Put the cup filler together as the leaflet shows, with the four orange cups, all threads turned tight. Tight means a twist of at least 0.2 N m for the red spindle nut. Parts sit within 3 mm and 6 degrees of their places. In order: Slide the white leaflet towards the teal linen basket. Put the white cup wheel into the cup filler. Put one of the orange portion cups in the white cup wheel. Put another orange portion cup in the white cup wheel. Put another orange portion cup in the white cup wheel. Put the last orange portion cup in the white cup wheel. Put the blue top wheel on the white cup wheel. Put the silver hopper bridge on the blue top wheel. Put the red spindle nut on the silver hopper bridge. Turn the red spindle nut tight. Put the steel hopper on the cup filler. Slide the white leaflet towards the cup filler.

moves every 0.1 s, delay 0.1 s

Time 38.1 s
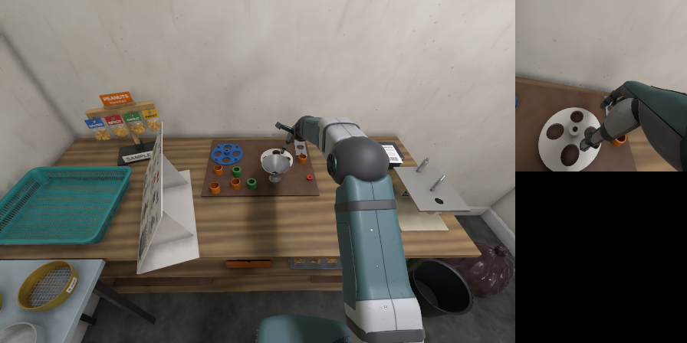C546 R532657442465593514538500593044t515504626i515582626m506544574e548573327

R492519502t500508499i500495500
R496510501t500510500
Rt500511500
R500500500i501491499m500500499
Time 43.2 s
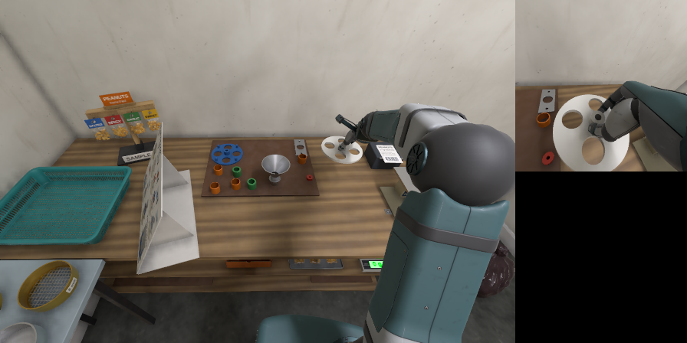C546 R586630412471592525566500575010t516530624i516565625m507545563e564545298

R545471478499508500500
R546471481499509500500
R547474481500509500500
R549479479500509500500
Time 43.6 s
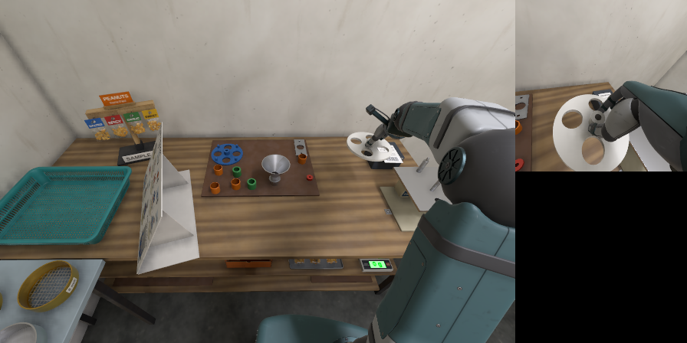C546 R605618404475593528575500566010t516530624i516565625m507545563e567542291

R550487476500510500500
R550494474500510500500
R549499470500510500500
R548503468500510500500
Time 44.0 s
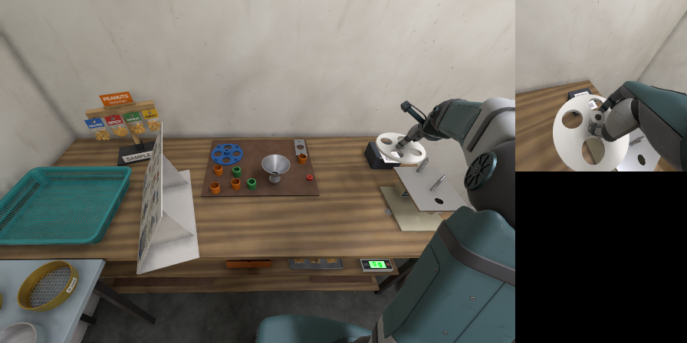C546 R623615396478593531583501556010t516530624i516565625m507545563e570541287

R547507468500510500500
R545509468499509500500
R539510471499508500500
R533509475500507499500
